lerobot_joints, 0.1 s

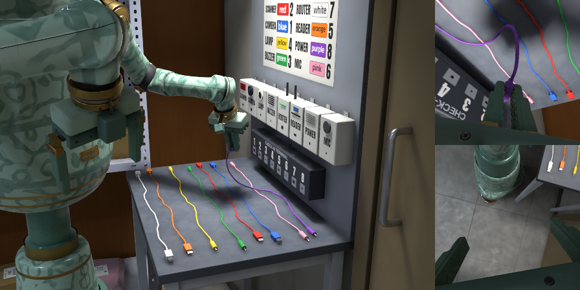R joints 75 59 -69 114 -114 116 -142, 358 -232 1165, -24 26 -93, 39 91 15, 110. L joints -20 51 9 116 67 -116 136, 278 516 968, 3 38 -92, -99 11 1, 11. Torso joints 481. Base. Camera 766 -740 1394, -38 88 -30, 92 39 -2
{"right_j1.pos": 75.0, "right_j2.pos": 59.2, "right_j3.pos": -69.4, "right_j4.pos": 113.8, "right_j5.pos": -113.8, "right_j6.pos": 116.1, "right_j7.pos": -141.9, "right_grip.pos": 100, "left_j1.pos": -20.5, "left_j2.pos": 51.4, "left_j3.pos": 8.9, "left_j4.pos": 116.1, "left_j5.pos": 66.9, "left_j6.pos": -116.0, "left_j7.pos": 135.9, "left_grip.pos": 10, "t1.pos": 481.3, "forward.pos": 0.0, "left.pos": 0.0, "turn_left.pos": 0.0}

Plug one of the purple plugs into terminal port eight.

{"right_j1.pos": 75.0, "right_j2.pos": 59.3, "right_j3.pos": -69.4, "right_j4.pos": 113.8, "right_j5.pos": -113.8, "right_j6.pos": 116.1, "right_j7.pos": -142.0, "right_grip.pos": 100, "left_j1.pos": -8.5, "left_j2.pos": 49.7, "left_j3.pos": -3.9, "left_j4.pos": 116.0, "left_j5.pos": 64.9, "left_j6.pos": -117.6, "left_j7.pos": 131.6, "left_grip.pos": 0, "t1.pos": 481.3, "forward.pos": 0.0, "left.pos": -0.1, "turn_left.pos": 0.0}
